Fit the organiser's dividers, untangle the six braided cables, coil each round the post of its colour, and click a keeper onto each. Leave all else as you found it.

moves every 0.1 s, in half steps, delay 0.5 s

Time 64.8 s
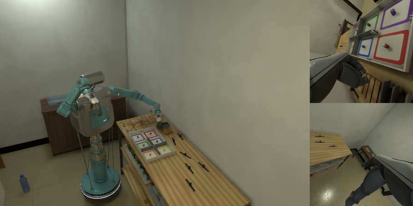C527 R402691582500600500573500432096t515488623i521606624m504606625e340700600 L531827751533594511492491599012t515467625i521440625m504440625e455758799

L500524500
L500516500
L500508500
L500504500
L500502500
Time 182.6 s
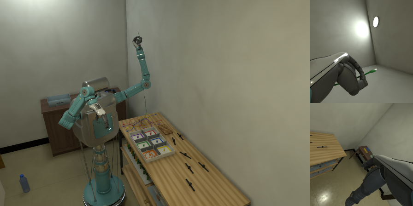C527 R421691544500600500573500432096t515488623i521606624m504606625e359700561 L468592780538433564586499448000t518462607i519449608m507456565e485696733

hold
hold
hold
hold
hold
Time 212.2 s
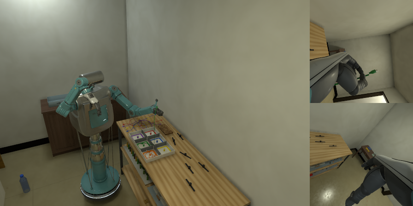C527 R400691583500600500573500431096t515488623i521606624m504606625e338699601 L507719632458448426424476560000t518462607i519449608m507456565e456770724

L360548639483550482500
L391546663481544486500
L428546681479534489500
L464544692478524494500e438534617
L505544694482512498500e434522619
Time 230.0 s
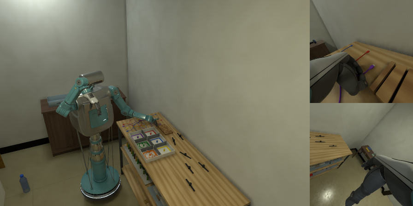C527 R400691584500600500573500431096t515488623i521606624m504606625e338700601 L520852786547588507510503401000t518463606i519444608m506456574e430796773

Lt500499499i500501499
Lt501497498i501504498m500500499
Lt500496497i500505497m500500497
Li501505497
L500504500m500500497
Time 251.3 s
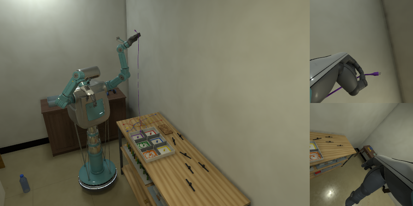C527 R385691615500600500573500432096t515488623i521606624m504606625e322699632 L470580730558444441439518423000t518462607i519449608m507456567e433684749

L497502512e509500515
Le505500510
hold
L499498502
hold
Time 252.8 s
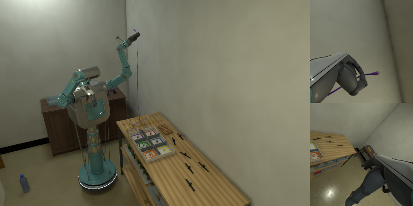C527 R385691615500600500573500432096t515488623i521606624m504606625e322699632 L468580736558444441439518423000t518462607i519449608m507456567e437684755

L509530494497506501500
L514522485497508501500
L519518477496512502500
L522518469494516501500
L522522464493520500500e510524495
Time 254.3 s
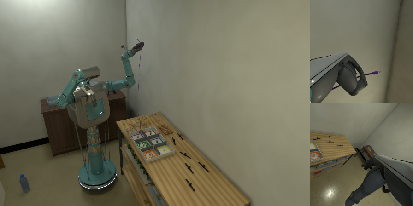C527 R385691615500600500573500432096t515488623i521606624m504606625e322699632 L476598721538438432418512444000t518462607i519449608m507456567e445703750

L501524463500526488500
L502528466501528491500e517530515
L500534465501532494500
L495538466503538495500
L487544464507544497500
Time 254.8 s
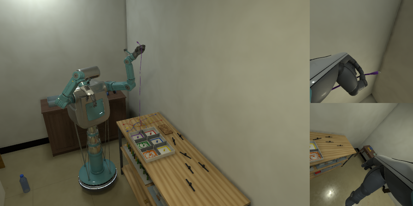C527 R385691615500600500573500432096t515488623i521606624m504606625e322699632 L477602709518434427410520461000t518462607i519449608m507456567e446709748

L480550464510546499500
L465554465511550502500
L453558466512554503500
L438560471516556501500e521528546
L426562478519556500500i501504498e521524550
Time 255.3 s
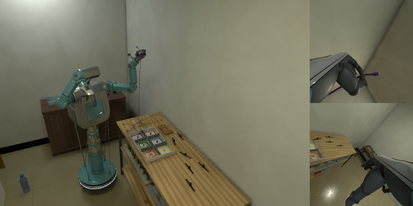C527 R385691615500600500573500432096t515488623i521606624m504606625e322699632 L475612699488436424404526493000t518462607i519449608m507456567e451719752

L415560490522554499500t501496498m500500499
L403558501523552498500m500499498
L392556518523550493500t500495498
L388552537523546489500
L389548563521540485500m500500499
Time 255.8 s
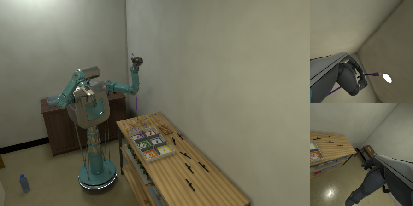C527 R385691615500600500573500432096t515488623i521606624m504606625e322699632 L460627691455444431411522540000t518462607i519449608m507456567e456727761

L394544588519534484500
L409544610518526483500
L425544630516520482500
L453546645513516482500
L480546654512510484500
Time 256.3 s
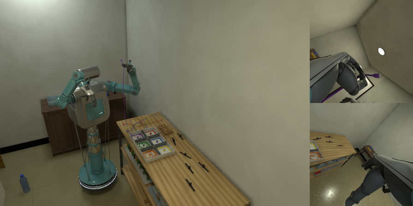C527 R385691615500600500573500432096t515488623i521606624m504606625e322699632 L435640696428458445434515574000t518462607i520449608m507455566e458731769

L512546660511504486500
L540544661509498489500e481546580
L577544653507494493500e479548557
L606546640507488497500e480542540
L623542613506484501500
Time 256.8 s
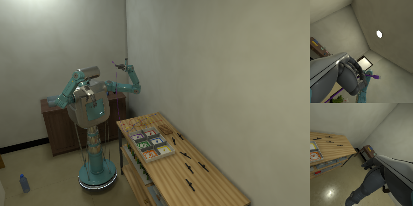C527 R385691615500600500573500432096t515488623i521606624m504606625e322699632 L416653727414475455451511587000t518462607i520449608m507456565e459736788

L623536583503480507500
L596526550502474513500
L563516527501472514500
L532508513501480510500
L512502503500492504500t500496498
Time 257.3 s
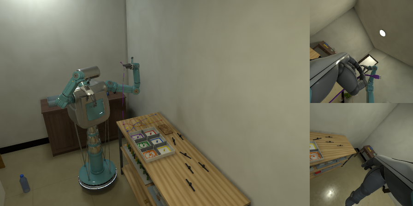C527 R385691615500600500573500432096t515488623i521606624m504606625e322699632 L435666768417482447445506583000t518462607i520449608m507456565e454749808

L503500499t500497498i500503498m500500501
Lm500500502
hold
Lm500500502
hold
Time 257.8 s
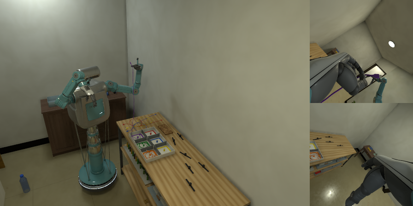C527 R385691615500600500573500432096t515488623i521606624m504606625e322699632 L450669775429476434432501573000t518462607i520449608m507456565e451752812

hold
hold
hold
hold
hold
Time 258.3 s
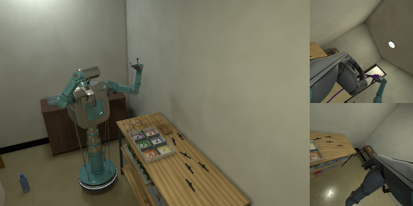C527 R385691615500600500573500432096t515488623i521606624m504606625e322699632 L450669775429476434432501573000t518462607i519449608m507456567e451752812

hold
hold
hold
hold
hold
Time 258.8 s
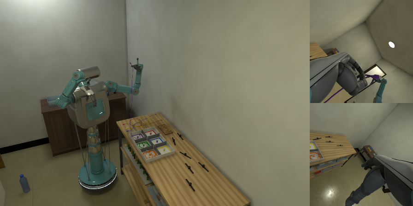C527 R385691615500600500573500432096t515488623i521606624m504606625e322699632 L450669775429476434432501573000t518462607i519449608m507456567e451752812

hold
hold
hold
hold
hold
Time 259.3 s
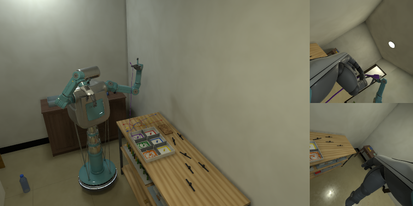C527 R385691615500600500573500432096t515488623i521606624m504606625e322699632 L450669775429476434432501573000t518462607i519449608m507456567e451752812

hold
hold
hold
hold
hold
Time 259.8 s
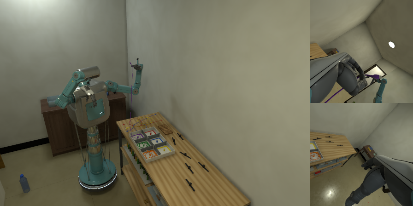C527 R385691615500600500573500432096t515488623i521606624m504606625e322699632 L450669775429476434432501573000t518462607i519449608m507456567e451752812

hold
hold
L520504505499486509500
L547510508496472518500
L588520505494466522500
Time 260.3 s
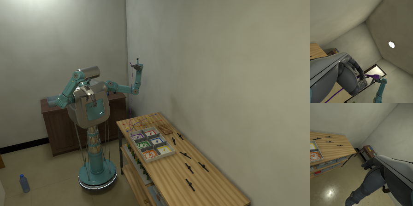C527 R385691615500600500573500432096t515488623i521606624m504606625e322699632 L450669775429476434432501573000t518462607i519449608m507456567e451752812

L630528495493468524500
L670538468491468523500
L691544434492470521500
L686548396493472519500
L666548367493474519500e521498424
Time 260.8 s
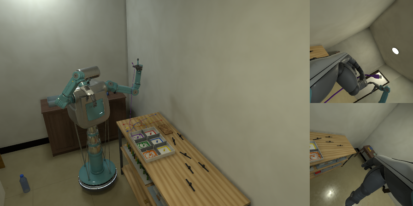C527 R385691615500600500573500432096t515488623i521606624m504606625e322699632 L457670776440469426423497564000t518462607i519449608m507456567e450754813

L633550340495478516500t501496498i501504498m500500499
L604550322496484514500i501504497
L568548309497488512500t501495497m500500498
L536548304499494509500
L499548302501500506500
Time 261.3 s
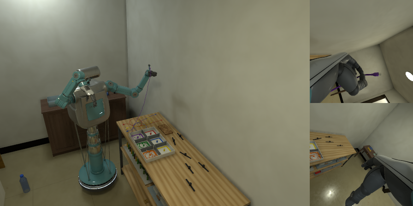C527 R385691615500600500573500432096t515488623i521606624m504606625e322699632 L502680761467455417411485543000t518462607i519449608m507456567e451757807

L468548307502506504500m500500499
L434548316503514499500
L407546330502520497500
L379548353502528492500
L358548375500534488500e458534453
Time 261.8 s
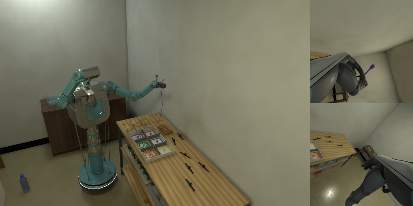C527 R385691615500600500573500432096t515488623i521606624m504606625e322699632 L523694710479450416410477536000t518462607i519449608m507456565e453756775

L341546404498540485500e466540479
L328548432496544483500e471544498
L320548464495548481500e473550514
L317546493493550481500e474552524
L317548526490550482500e469560535
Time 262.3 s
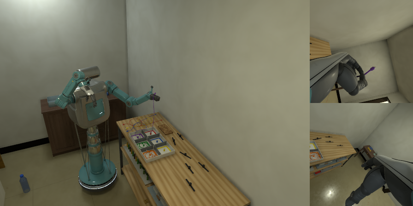C527 R385691615500600500573500432096t515488623i521606624m504606625e322699632 L501706671464453420416479550000t518462607i519449608m507456565e446760757

L323548555488546481500
L338546588487542483500
L354544615487538487500e440574567
L386542644486530489500e440570590
L418540663486524492500e443560613
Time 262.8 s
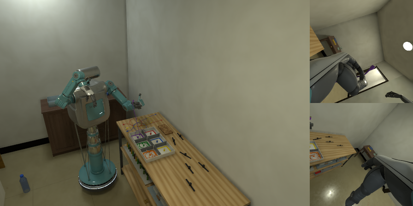C527 R385691615500600500573500432096t515488623i521606624m504606625e322699632 L455718660429458443440493580000t518462607i519449608m507456565e438773757

L461538673488516493500e448542627
L498534675489508495500e447526632
L533532668492498498500e448512623
L555534656494492499500
L570538639494484501500
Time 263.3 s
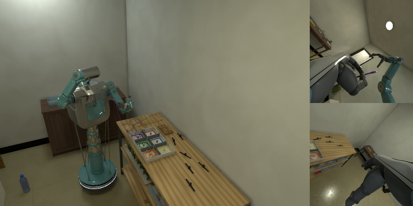C527 R385691615500600500573500432096t515488623i521606624m504606625e322699632 L417729688411463473467509594000t518462607i519449608m507456565e424791773

L580542626493476503500
L586548616497468505500
L592552610499460506500
L602556605499454509500
L615560599499448509500
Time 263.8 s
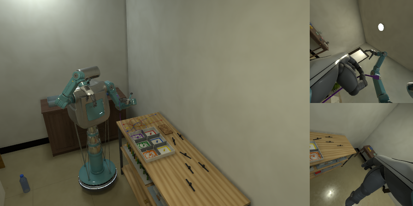C527 R385691615500600500573500432096t515488623i521606624m504606625e322699632 L421738729411463474466516593000t518462607i519449608m507456565e410797804

L635564586500442512500
L651564567499438513500
L666560532499438516500
L673556494498438518500
L667552450497438520500e553510425
